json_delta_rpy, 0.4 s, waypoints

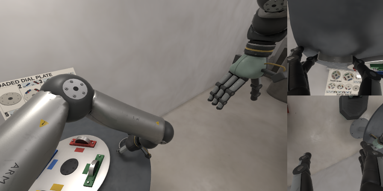R 432 -382 342, -1 0 -100, 0 100 0, 126, tips 0 -75 145, 23 74 147, 0 74 147, -23 74 147. L 561 -4 21, 52 38 -76, -62 78 -4, 78, tips 0 50 145, 23 -85 141, 0 -46 147, -23 -86 141. Base. Camera 142 -18 583, 82 -15 -55, -18 -98 0

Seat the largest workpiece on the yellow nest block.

{"right": {"position": {"x": 0.2, "y": 0.0, "z": -0.1}, "rotation": {"roll": 0.2, "pitch": -0.8, "yaw": 0.0}}, "left": {"position": {"x": 0.4, "y": -0.7, "z": -6.6}, "rotation": {"roll": -0.5, "pitch": 0.1, "yaw": -0.1}, "grip": 0.50, "thumb": {"thumb_x": 0.0, "thumb_y": -3.4, "thumb_z": 0.0}, "index": {"index_x": 0.0, "index_y": -8.3, "index_z": -4.3}, "middle": {"middle_x": 0.0, "middle_y": 4.0, "middle_z": 0.0}, "ring": {"ring_x": 0.0, "ring_y": -7.6, "ring_z": -5.2}}, "base": {"forward": 0.4, "left": -0.5, "turn_left": 0.0}}
